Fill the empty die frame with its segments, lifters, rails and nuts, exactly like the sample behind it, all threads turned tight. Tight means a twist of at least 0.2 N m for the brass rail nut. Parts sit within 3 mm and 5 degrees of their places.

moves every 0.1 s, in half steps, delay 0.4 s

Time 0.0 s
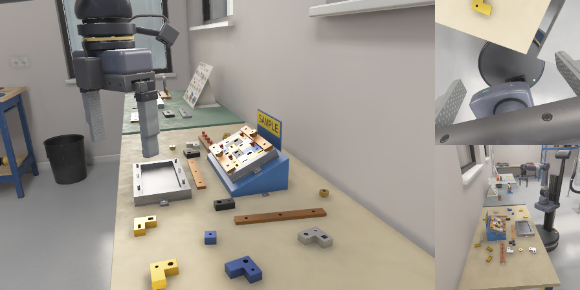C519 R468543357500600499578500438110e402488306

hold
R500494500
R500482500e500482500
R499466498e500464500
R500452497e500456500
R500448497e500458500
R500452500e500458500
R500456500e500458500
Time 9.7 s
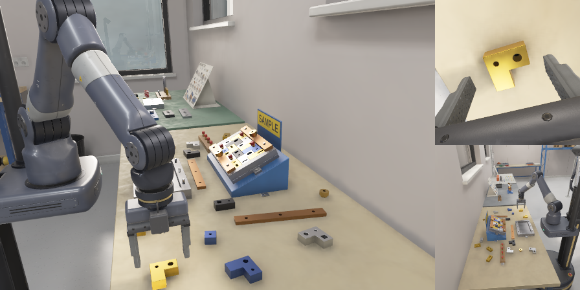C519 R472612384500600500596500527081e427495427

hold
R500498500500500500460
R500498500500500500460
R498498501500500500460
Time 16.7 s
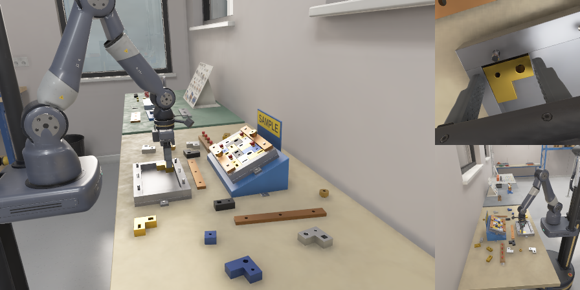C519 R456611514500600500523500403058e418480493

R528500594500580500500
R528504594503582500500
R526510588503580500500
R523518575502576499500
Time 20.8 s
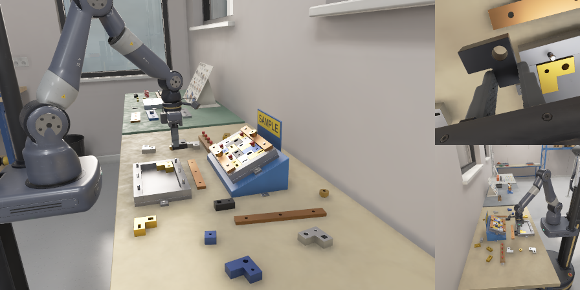C519 R460601530500600500534500406027e415480497

R482500439499416498500
R480502440499420498500
R481508442500424500500
R483514448500430500500
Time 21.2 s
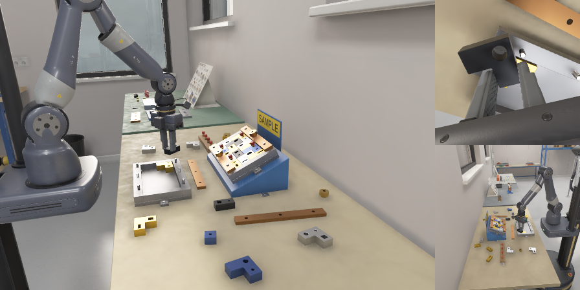C519 R456601517500600500586501449027e412476491

R489524466500450500500
R495530484499472498500
R499522496500486500500
hold
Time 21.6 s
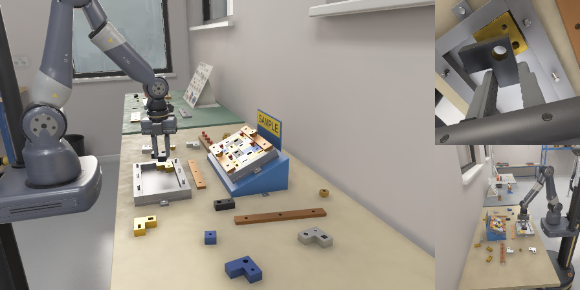C519 R452603505500600500600500506027e409474485

R499496498500500500500
R499496498
hold
hold
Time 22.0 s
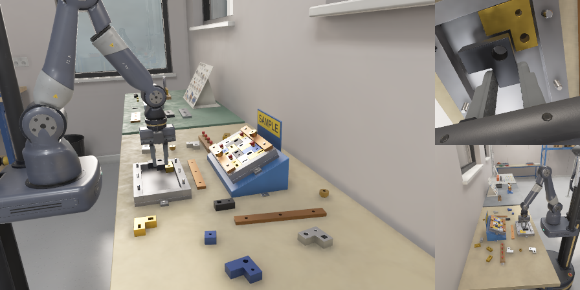C519 R451608501500600500597500526027e413476485

R500498500
R500500500
R500506500501500502500
R500510500
R501518502
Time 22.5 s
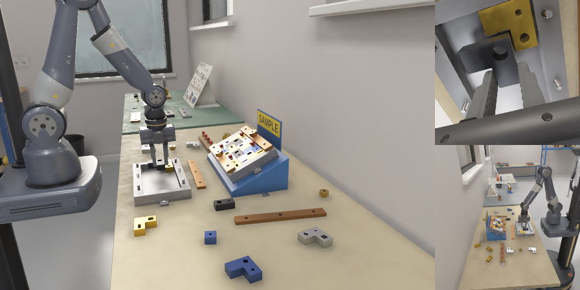C519 R451608501500600500597500525027e413476485

R504524502
R504520502
R503508500
R500500500
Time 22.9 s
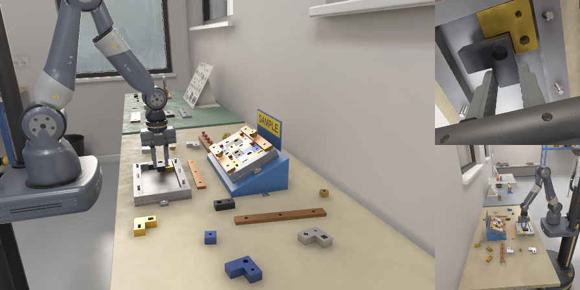C519 R451610502500600500597500525027e415476486

R500498500
hold
hold
R500500500500500500510
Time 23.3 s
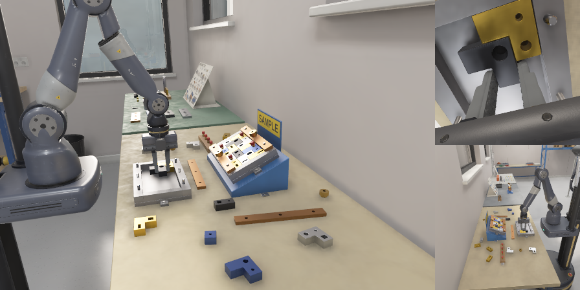C519 R452614502499600500597501526027e419479488

R500500500500500500505
hold
hold
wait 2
R498472494500500500540
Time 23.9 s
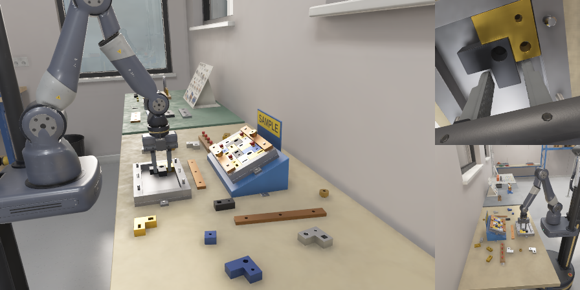C519 R452614502499600500597501526033e419479488

R498444481500500500540
R499440436500502500540
R500456390500502500539
R501474364
R499490358
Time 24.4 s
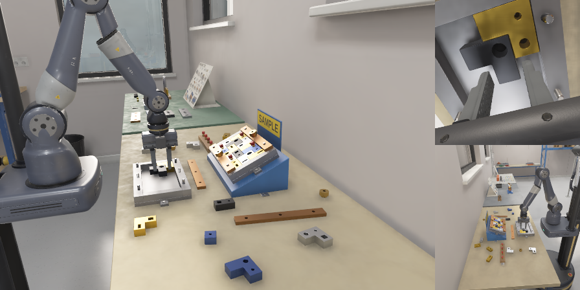C519 R452610502499600500597501526042e417478487

R499498356
R499500356497500500500
R499504356
R500510360497502500500
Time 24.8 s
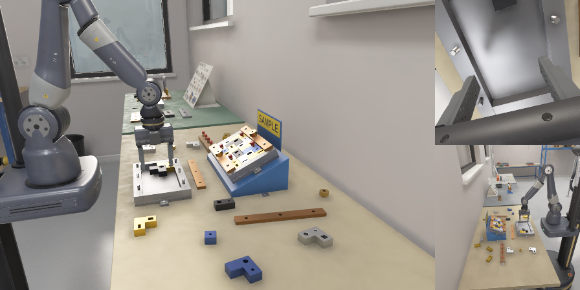C519 R453602478500600501597500525078e407473475

R499520376
R497530400
R500536433
R501536464
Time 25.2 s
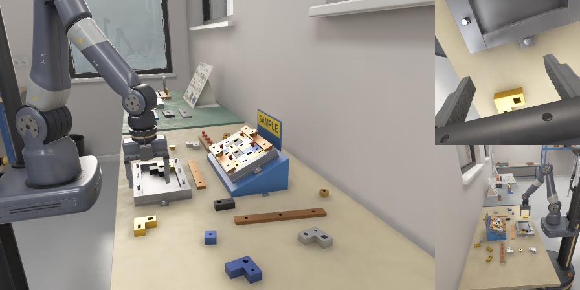C519 R453602448500600501597500524086e408473463

R500522487
hold
hold
R498500501
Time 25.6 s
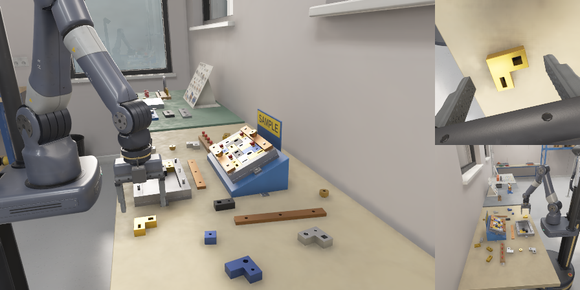C519 R453608429500600501597500524086e414477452

hold
hold
hold
hold
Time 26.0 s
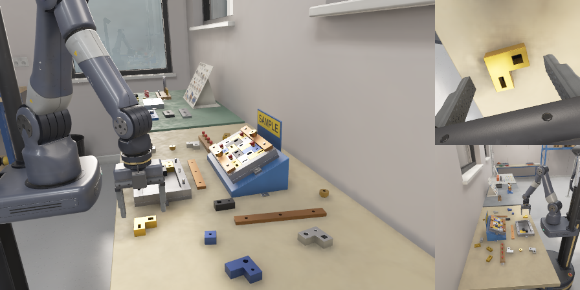C519 R453610428500600500597500524086e416479450

hold
R500520503500504500486
R499538506500506500480
R501534504
R500520500
R500510500
hold
